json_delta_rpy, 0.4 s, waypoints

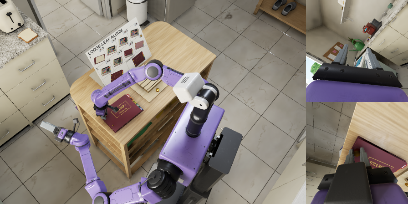R 572 -16 39, 0 0 -100, 33 -94 0, 21. L 738 238 211, 98 10 20, 22 -30 -93, 52. Base. Camera 19 495 1453, 21 -45 -87, -88 -47 3

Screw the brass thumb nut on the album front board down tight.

{"right": {"position": {"x": 0.5, "y": 0.1, "z": 0.3}, "rotation": {"roll": 0.0, "pitch": 0.1, "yaw": -60.8}, "grip": 0.10}, "left": {"position": {"x": 0.3, "y": -0.2, "z": -0.5}, "rotation": {"roll": -0.2, "pitch": 0.4, "yaw": -0.7}, "grip": 0.55}, "base": {"forward": 0.4, "left": 0.0, "turn_left": 0.0}}
